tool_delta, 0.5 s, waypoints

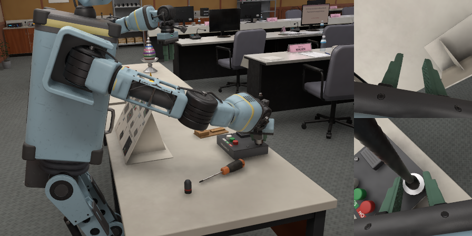R 304 540 1287, 19 74 64, 96 0 -27, 34. L -49 276 1692, 1 100 0, -57 1 -82, 34. Base. Camera 608, -1 33 94, 100 4 0

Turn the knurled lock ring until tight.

R500500501465500538467 L500499500 B500500500
